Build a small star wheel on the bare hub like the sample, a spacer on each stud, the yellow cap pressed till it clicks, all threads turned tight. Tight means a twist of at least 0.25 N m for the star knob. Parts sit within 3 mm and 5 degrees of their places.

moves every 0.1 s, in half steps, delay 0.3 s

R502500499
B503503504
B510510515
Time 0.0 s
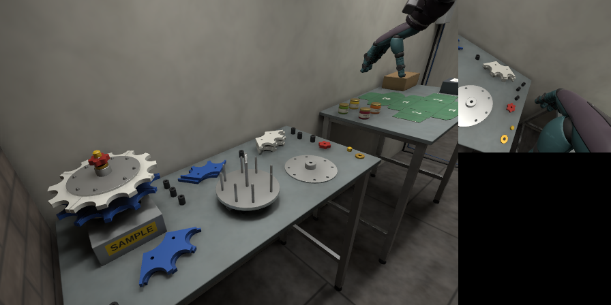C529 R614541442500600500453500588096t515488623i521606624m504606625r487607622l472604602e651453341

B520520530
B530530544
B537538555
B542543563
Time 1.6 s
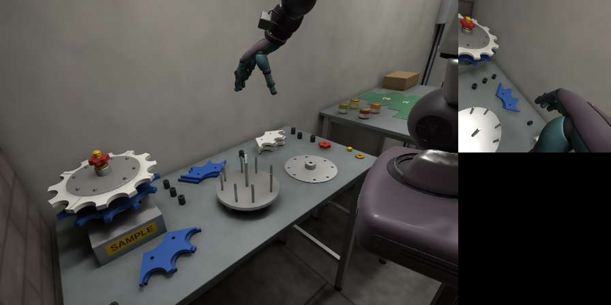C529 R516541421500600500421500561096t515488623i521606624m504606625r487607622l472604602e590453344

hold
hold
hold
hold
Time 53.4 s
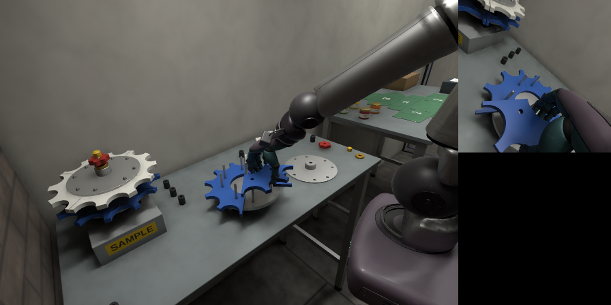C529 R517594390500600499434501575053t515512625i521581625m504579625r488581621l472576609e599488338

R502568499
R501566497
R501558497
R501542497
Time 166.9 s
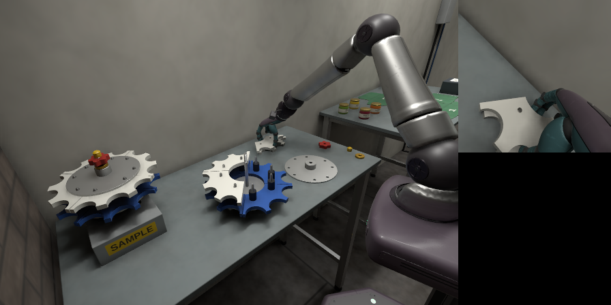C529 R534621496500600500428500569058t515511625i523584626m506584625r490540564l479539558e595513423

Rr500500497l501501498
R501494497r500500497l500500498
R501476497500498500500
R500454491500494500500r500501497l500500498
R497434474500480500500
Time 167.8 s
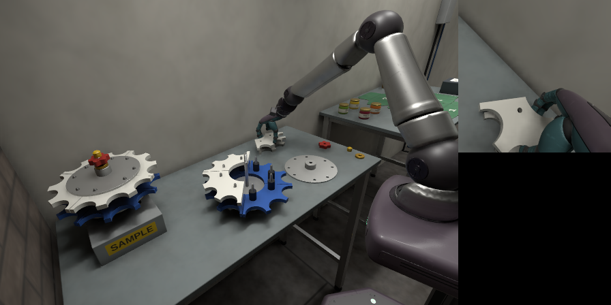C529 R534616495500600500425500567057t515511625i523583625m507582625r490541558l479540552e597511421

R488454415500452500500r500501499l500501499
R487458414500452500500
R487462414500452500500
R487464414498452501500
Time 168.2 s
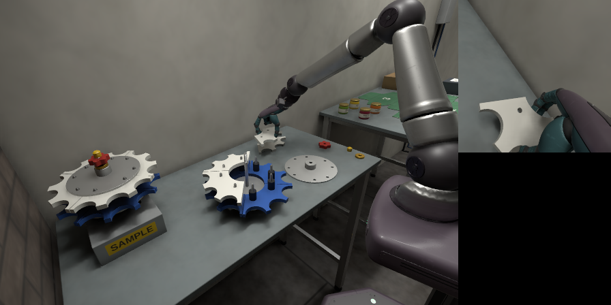C529 R532605484500600500412500547057t514511624i523583625m507582625r490541557l478541552e605506416

R487466414498452501500
R486468412498452501500
R488470411500452500500
R488470411500454500500
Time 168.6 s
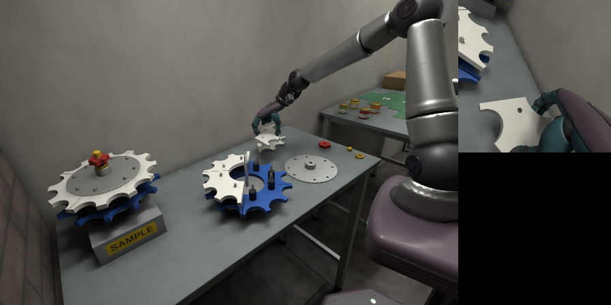C529 R530599471500600501402500522056t514511624i523583625m507582625r490542556l478542551e610503412

R487472409500454500500
R486474407498454501500
R487476405500452500500
R487480402499452498500
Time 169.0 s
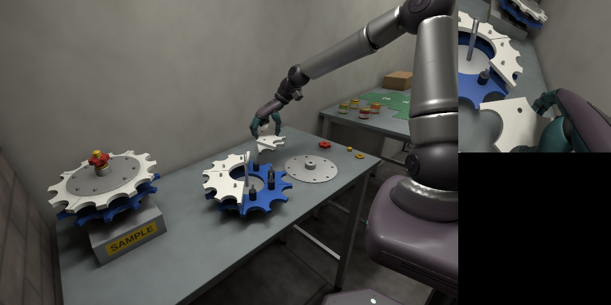C529 R528595457500600501400500496056t514511624i523583625m507582625r490542556l478542551e613501409

R486484400500452500500
R483492395498452501500
R484500392498454501500
R486510403500462500500
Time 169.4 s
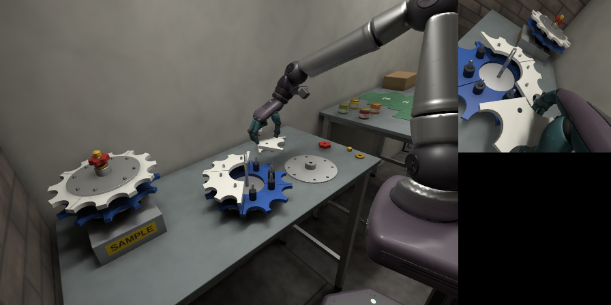C529 R526591442500600501405500470056t514511624i523583625m507582625r490542556l478542551e614500406

R490516419500472500500
R494514448500484500500
hold
R501502490
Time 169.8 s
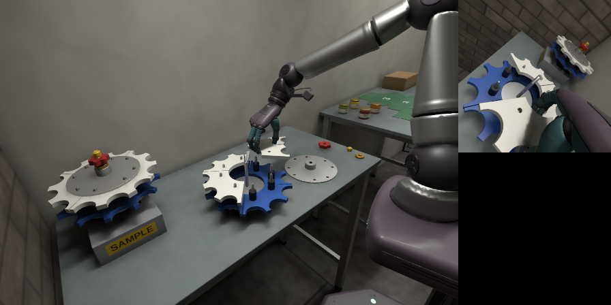C529 R523591426500600500415500447056t514511624i523583625m507582625r490542556l478542551e613499405

hold
hold
hold
hold
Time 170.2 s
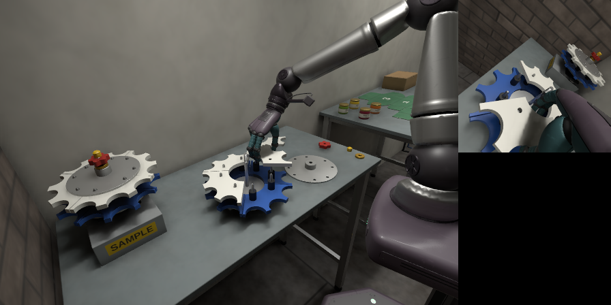C529 R522593419500600500419500441056t514511624i523583625m507582625r490542556l478542551e613499405

Rt503527495m499486497r499501500
hold
R503498501
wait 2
R504506500500498500500
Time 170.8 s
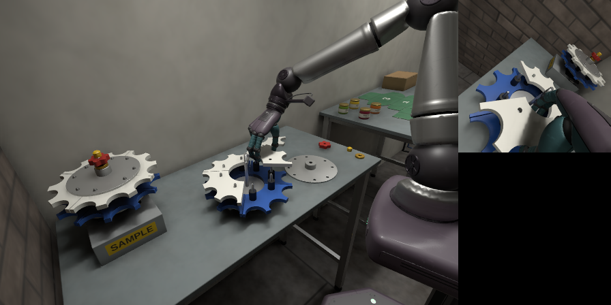C529 R522593419500600500419500441056t515511624i523583625m506582625r490543556l478542551e613499405

R507514501503496501500
R507522501t501527496i500486499
R506528499
R504534500
R502538499
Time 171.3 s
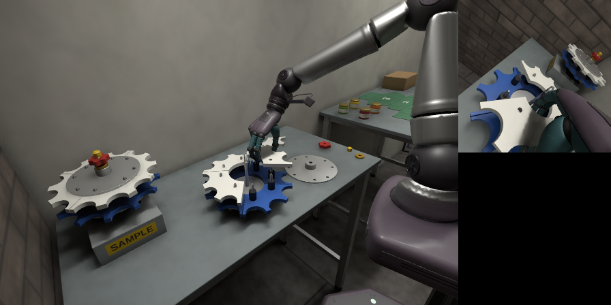C529 R522594419500600500420500441056t515511624i523583625m506582625r490543556l478542551e613499406

R502530499
hold
hold
hold
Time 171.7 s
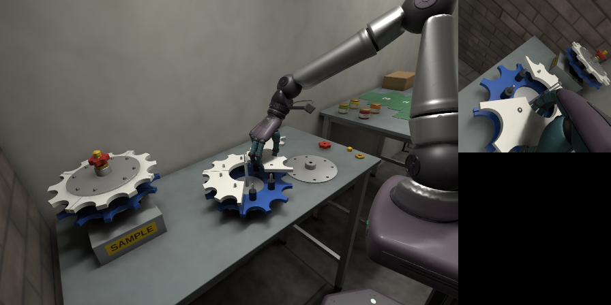C529 R523599420499600501420500440057t515511625i524583626m506582625r490543556l478542551e612501409

hold
Rt500514499i500493500m499493499
R502496499t500501500i500500501m500499500
Rt500498500i500502500m500502500
Rt500496500i500504500m500504500
Rt500493500i500507500m500507500r500499502l500499501
R502494499i500506500r500500504l501498505
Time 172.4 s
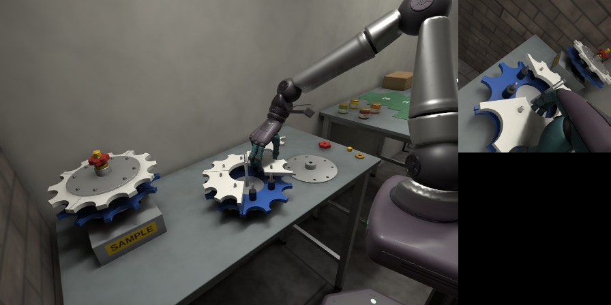C529 R523601419499600501420500440059t515509625i524584626m506583625r490543556l478542551e612502410

R502476499t500497500i500502500m500503500r500499504l500499503
R504454503500504500500t500501500r500498506l501498505
R506442519500516500500r500498505l500500503
R510446543500530500500r500499504
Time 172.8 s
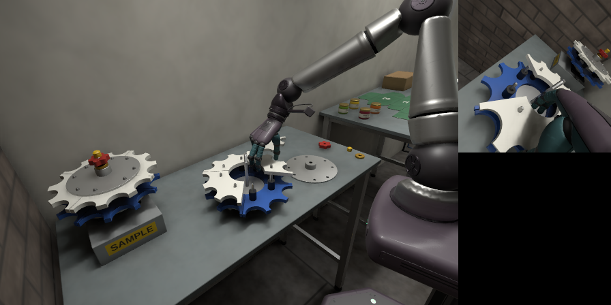C529 R523600420499600501420500440072t515503625i524591626m506590625r490542559l478541554e612502410

R513466561500542500500l500500502
R514486575498548501500r500500502
R516504580498550501500
R516514583500550500500l501500501
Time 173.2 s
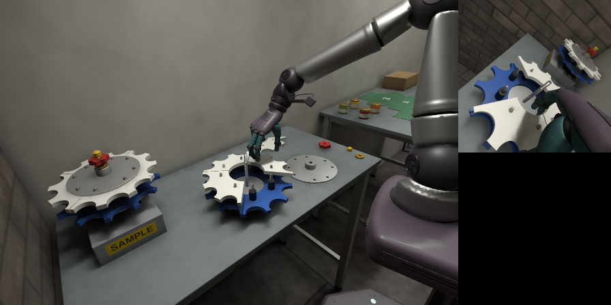C529 R524592423500600501415500448071t515504625i524590626m506590625r490540564l478540557e614499405

R517520584500550500500
R516524587500550500500
R516526587500550500500l500499501
R516530587500548500500
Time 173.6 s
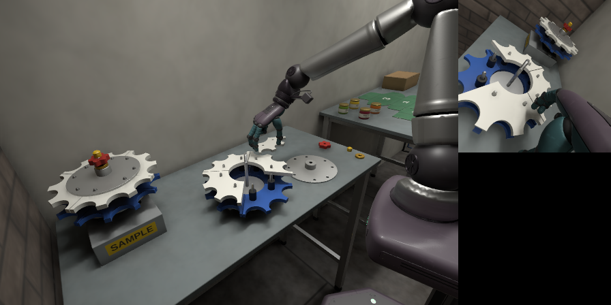C529 R526593436500600501404500473071t515504625i524590626m506590625r490540566l478540559e615498403

R518532586502548499500
R518532586502550499500
R517532589503550501500
R518532591501550502500
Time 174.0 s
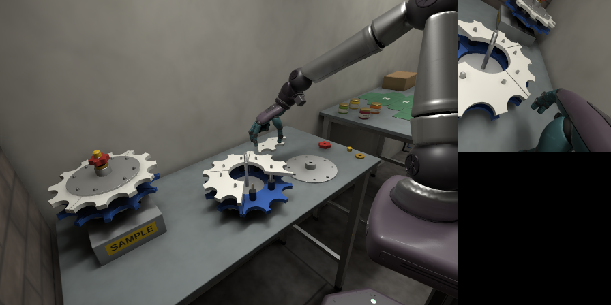C529 R528597450500600500400500500071t515504625i524590626m506590625r490540566l478539560e613499405

R518534591501550502500
R517534593500550500500
R518534595500550500500
R518534600502550499500
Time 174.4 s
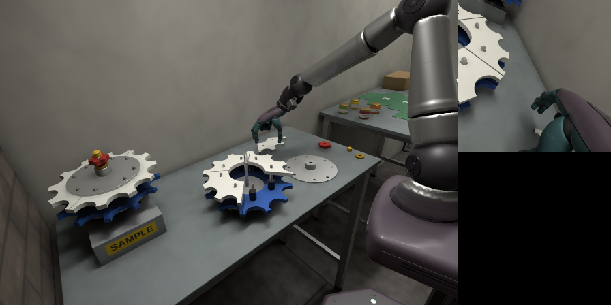C529 R530603465500600500404500527071t515504625i524590626m506590625r490540566l478539560e610501409

R518534604502550499500
R519534606502548499500
R517530598501540502500
R516522583503530501500
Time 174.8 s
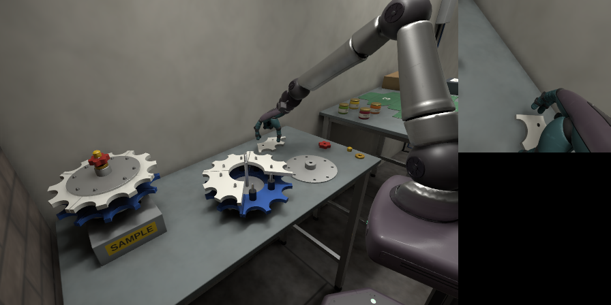C529 R533609480500600500415500553071t515504625i524590626m506590625r490540566l478539560e604504413

R511514553503518501500
hold
hold
hold
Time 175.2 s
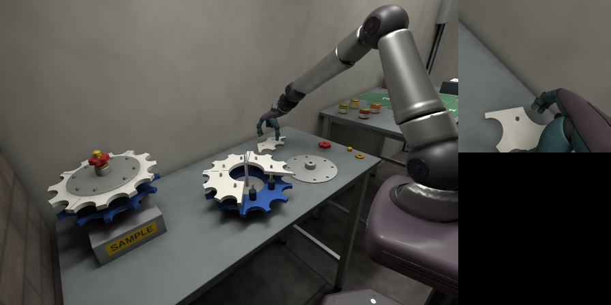C529 R535613496500600500428500570071t515504625i524590626m506590625r490540566l478539560e596509418

R502498499500500500500
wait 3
R504518500500502500500
R507536501
R508552502
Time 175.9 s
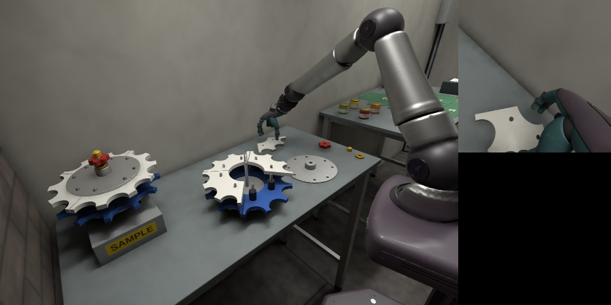C529 R536614498500600500430500571071t515504625i524590626m506590625r490540566l478539560e595510419

R505552502
R504540500
R502526499t500505500i500497500m500494500
Rt500511500i500491500m500488500
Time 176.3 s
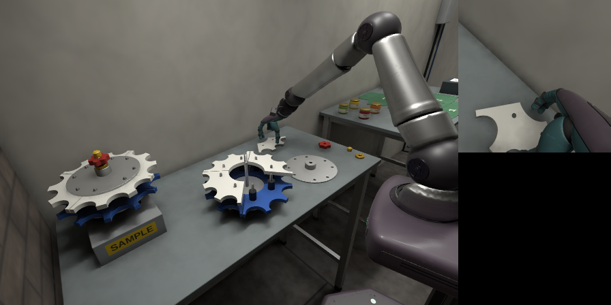C529 R537620498500600500430500572071t515504625i524590626m506590625r490540566l478539560e595512422

R501502497i500491500m500489500
Rt500496500i500491500m500499500
Rt500507500i499501500m500496499r500500499l501500499
Rt501519498i499497499m500492498r500500497l501500497
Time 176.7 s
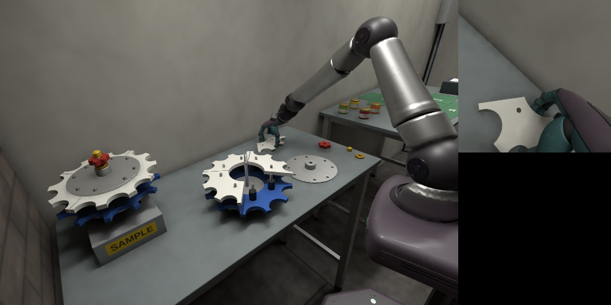C529 R537624499500600500431500572060t515509625i524584626m506584626r490540566l478539560e595515424

Rt502530495i499494499m500488497
Rt502526496i499492499r500500497l501500497
Rt501527495i499487499m499484497r500500497l501501497
Rm499483497
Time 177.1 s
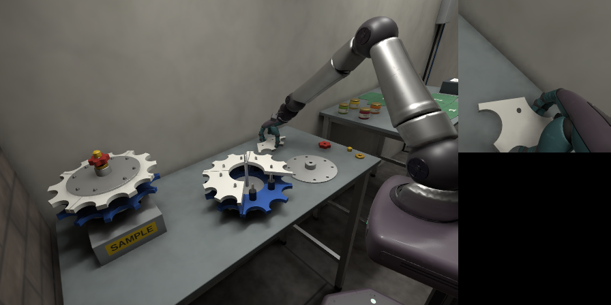C529 R537624498500600500430500572058t515510625i523584626m507583625r490540564l479539558e595515424

Rr500500497l500500498
R500486500r500501497l500500498
R501464497
R501432497i500488499r500501497l500501498
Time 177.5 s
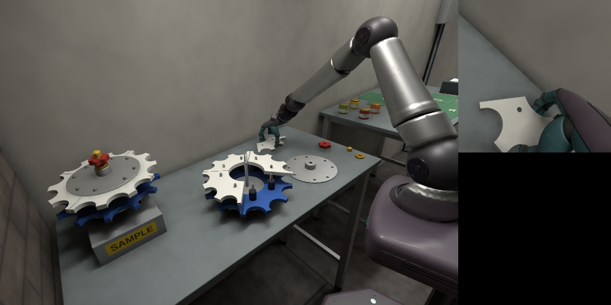C529 R537624498500600500430500572057t515511624i523583626m506583625r490540561l479540555e595515424

R499398494
R499374487500502500500
R497362479r500501499l500501499
R495360466
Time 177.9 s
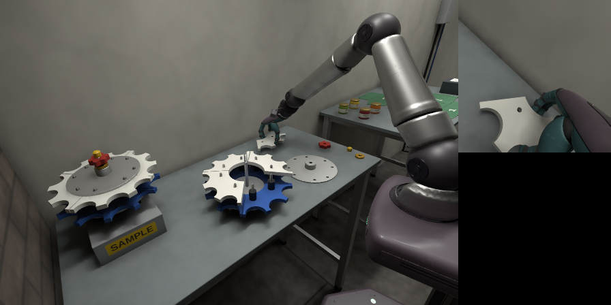C529 R537618498500600500430500572057t515511624i523583626m506583625r490541558l479540552e595513422

R492364452500502500500
R491374434500504500500r499501499
R487390414
R483412393500504500500
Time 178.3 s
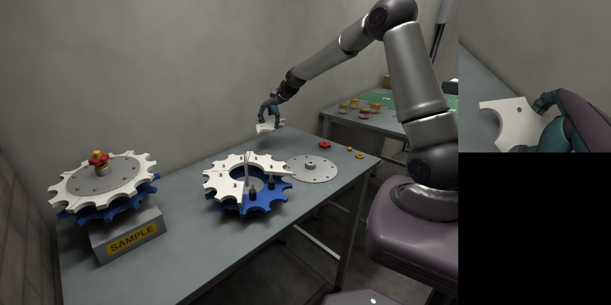C529 R536597495500600500431500572057t515511624i523583626m506583625r490542557l478541551e595504411

R479434379499504498500
R478452368499506498500
R478460364
R477466362498506501500
